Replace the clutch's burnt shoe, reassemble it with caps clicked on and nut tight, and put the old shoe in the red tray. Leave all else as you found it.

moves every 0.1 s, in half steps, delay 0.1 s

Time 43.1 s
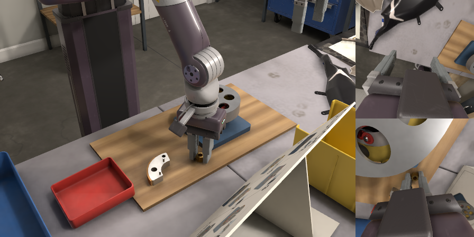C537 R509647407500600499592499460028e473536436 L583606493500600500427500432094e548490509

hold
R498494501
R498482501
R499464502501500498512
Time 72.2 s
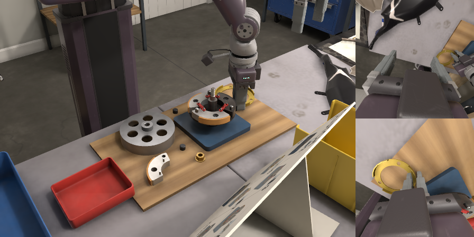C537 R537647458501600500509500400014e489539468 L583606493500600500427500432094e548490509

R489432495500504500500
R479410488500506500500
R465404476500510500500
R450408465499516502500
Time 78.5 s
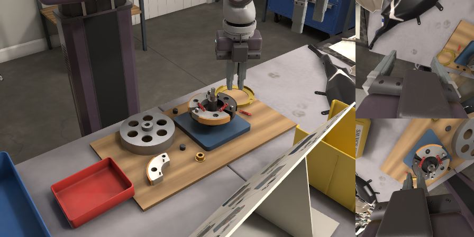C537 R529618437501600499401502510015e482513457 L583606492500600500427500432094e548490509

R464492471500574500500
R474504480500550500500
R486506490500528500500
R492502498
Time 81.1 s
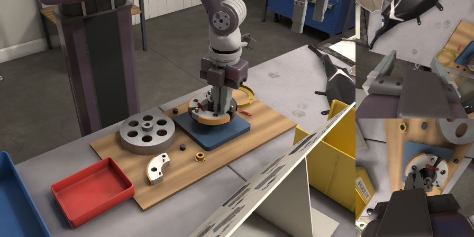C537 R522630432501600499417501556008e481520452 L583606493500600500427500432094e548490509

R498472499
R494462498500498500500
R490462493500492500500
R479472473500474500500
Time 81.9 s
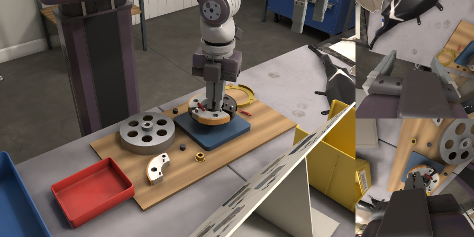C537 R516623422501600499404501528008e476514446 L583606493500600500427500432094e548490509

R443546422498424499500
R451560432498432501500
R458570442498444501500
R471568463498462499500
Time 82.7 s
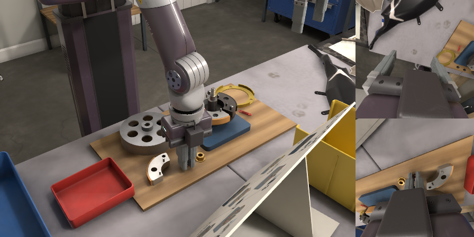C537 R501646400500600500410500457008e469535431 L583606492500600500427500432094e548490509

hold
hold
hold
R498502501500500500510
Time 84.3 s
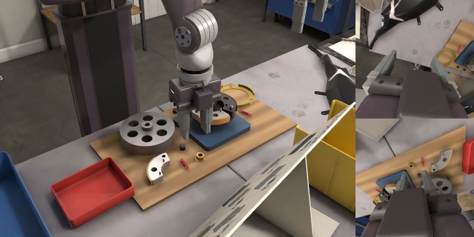C537 R506626409501600499409501459041e471516438 L583606493500600500427500432094e548490509

R554454588502508501500
R554460588502508501500
R554468588502508501500
R550478581500508500500
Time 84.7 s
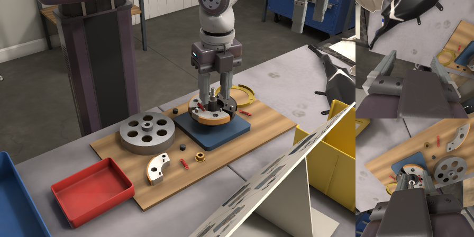C537 R518617427501600499407500464041e476509450 L583606493500600500427500432094e548490509

R540490565500506500500
R525504543502504499500
R509518519
R501520504
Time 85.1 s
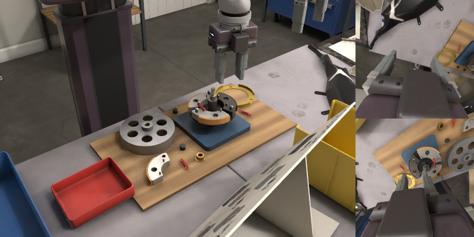C537 R527614441501600499405500469041e480509459 L583606493500600500427500432094e548490509

hold
R498500501
hold
hold
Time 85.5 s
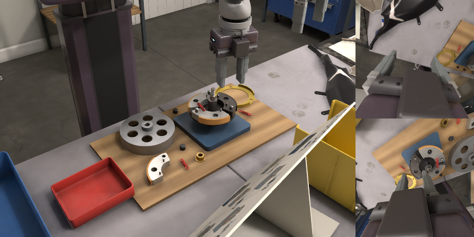C537 R527617441501600500405501469041e481511459 L583606492500600500427500432094e548490509

R498512501
R498526501
R498536501
R496538501
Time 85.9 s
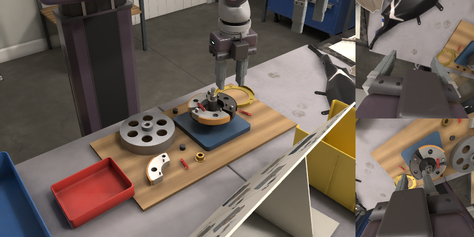C537 R528620441501600500405501469041e482513458 L583606493500600500427500432094e548490509

R496540501
R498538501
R498536501
R498530501
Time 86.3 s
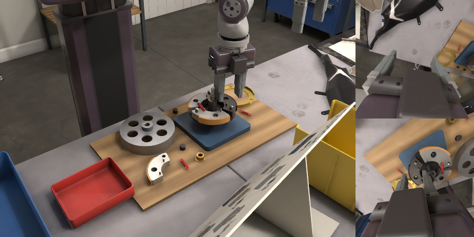C537 R527629441501600500405501469041e483520458 L583606493500600500427500432094e548490509

R496518501
R498504499
hold
R498498499500500500460
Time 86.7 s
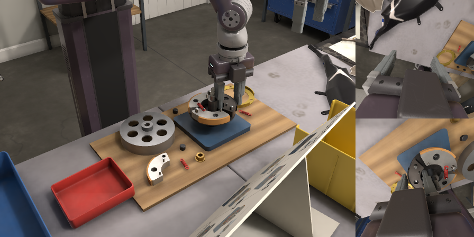C537 R527633441501600500405501469041e484524458 L583606492500600500427500432094e548490509

hold
hold
hold
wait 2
R498486501
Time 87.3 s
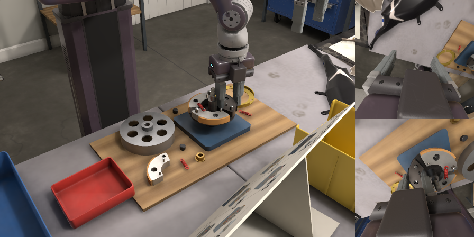C537 R527633441501600500405501469034e484524458 L583606493500600500427500432094e548490509

R498474501
R498456501
R496442501
R491424495500502500500
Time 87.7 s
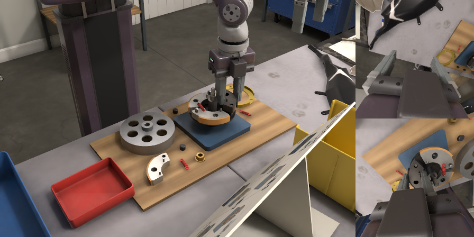C537 R527629441501600500405501469034e483520458 L583606492500600500427500432094e548490509

R485414487500504500500
R470416475500506500500
R452430464499510502500
R435452450499514502500
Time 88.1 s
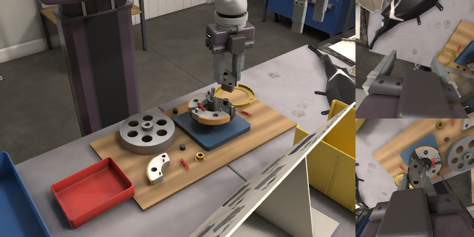C537 R524612439502600499404502471034e478506457 L583606493500600500427500432094e548490509

R421472440499516502500
R414492436500516500500
R414506436500516500500
R414516436499516502500
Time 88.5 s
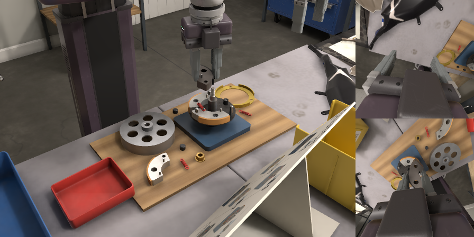C537 R509606427502600499402502482034e469497451 L583606492500600500427500432094e548490509

R417524435499516502500
R416530437499518502500
R418534437498516501500
R417538439498516499500
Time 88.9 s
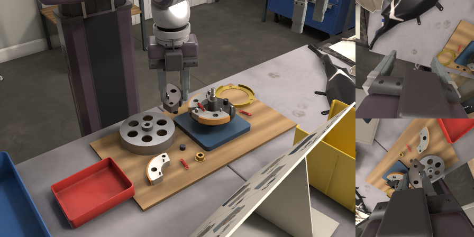C537 R492611413501600500400501494034e461498441 L583606492500600500427500432094e548490509

R419540440500516500500
R421544440499516502500
R421546440498514501500
R423550443498514499500
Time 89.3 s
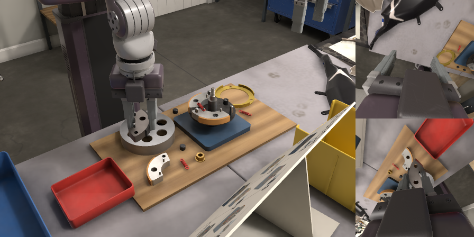C537 R476620400501600500400501505034e453504430 L583606492500600500427500432094e548490509

R425552443498516499500
R428552446498514501500
R437550451498512501500
R452542464498510501500
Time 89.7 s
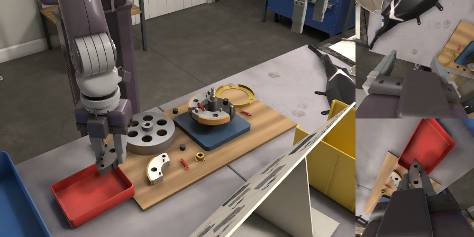C537 R460631388501600500401501516034e444514420 L583606492500600500427500432094e548490509

R469530479
R484514489498502499500
hold
hold
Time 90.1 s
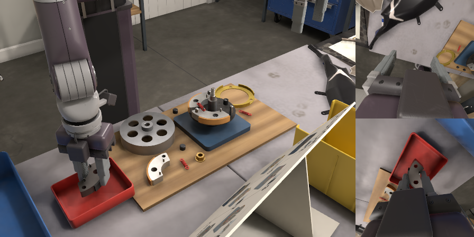C537 R453638383500600499402501520034e440521416 L583606492500600500427500432094e548490509

R499498502
hold
hold
R498508499
R498520499
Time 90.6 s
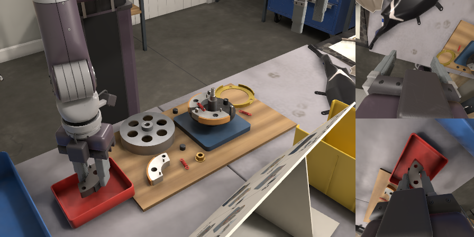C537 R453639383501600498402501520034e440521416 L583606492500600500427500432094e548490509

R498528499
R498528499
R499526504
R499522504
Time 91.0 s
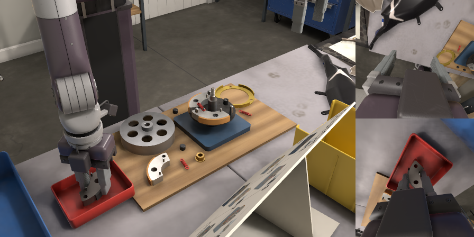C537 R453645382501600499402501520034e440527415 L583606492500600500427500432094e548490509

R499514504
hold
hold
hold
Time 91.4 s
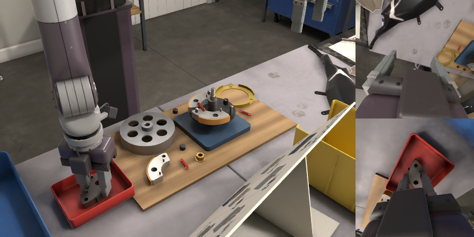C537 R453646382501600498402502520034e440529415 L583606493500600500427500432094e548490509

R497504503
R498502501501500502510
R498500501
R499500504500500500500
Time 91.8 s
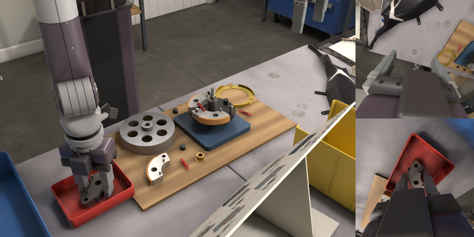C537 R453646382500600499402500520044e440529415 L583606492500600500427500432094e548490509

hold
R497496503
R498486501
R499474502
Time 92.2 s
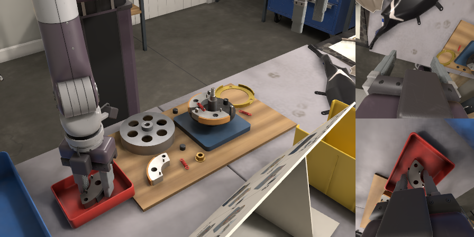C537 R453646383500600499402501520044e440528415 L583606493500600500427500432094e548490509

R503458503
R509448507500500500503
R531454517500502500500
R554468530500506500500
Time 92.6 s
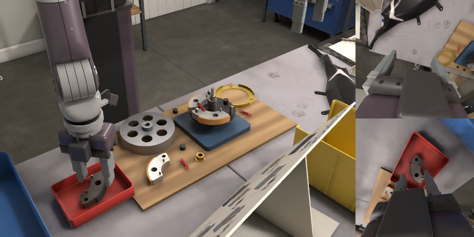C537 R455637383500600498402501521047e441521417 L583606492500600500427500432094e548490509

R575484542500508500500
R588496548500508500500
R590510550502508499500
R583518546501508498500
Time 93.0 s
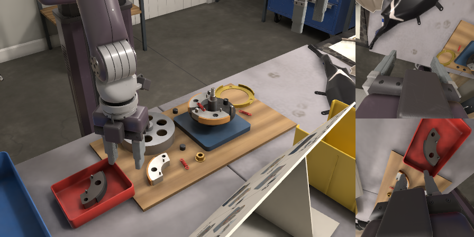C537 R472635392500600498403500526047e451517423 L583606492500600500427500432094e548490509

R559524533501506498500
R536522521
R514514510
hold
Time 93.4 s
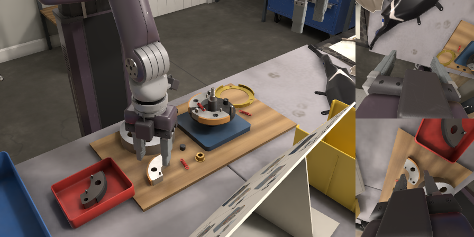C537 R483639399500600499404500529047e460522427 L583606492500600500427500432094e548490509

hold
hold
R500512500
R501524498
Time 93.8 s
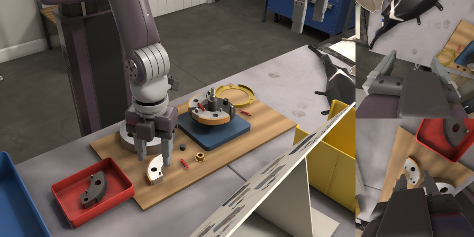C537 R483640399501600499404501529047e460523427 L583606493500600500427500432094e548490509

R498528499
R498524499
R498516501
hold
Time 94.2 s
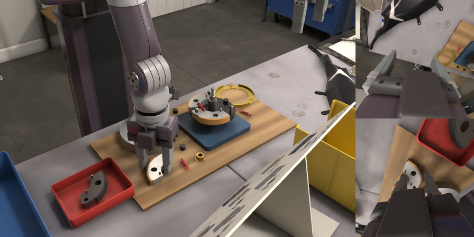C537 R484646398501600499404501529047e460528427 L583606492500600500427500432094e548490509

hold
R498498499500500500460
R498498499500500500460
R498498499500500500460
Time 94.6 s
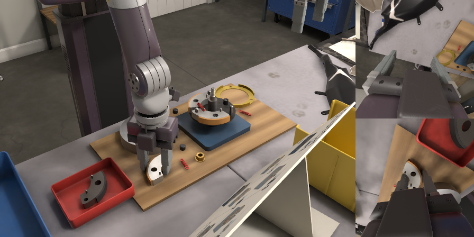C537 R484646398501600499404501529034e461529426 L583606493500600500427500432094e548490509

hold
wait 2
R499484502500496500500
R503468505500490500500
R514448516500462500500
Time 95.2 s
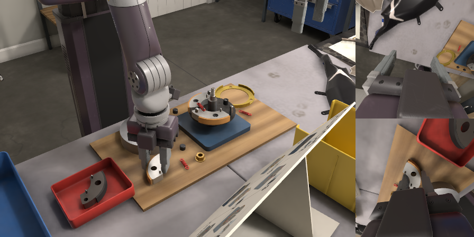C537 R484644398501600499404501527034e461528427 L583606492500600500427500432094e548490509

R525434528500432500500
R535430537500410500500
R540436542500398500500
R542444543499392502500
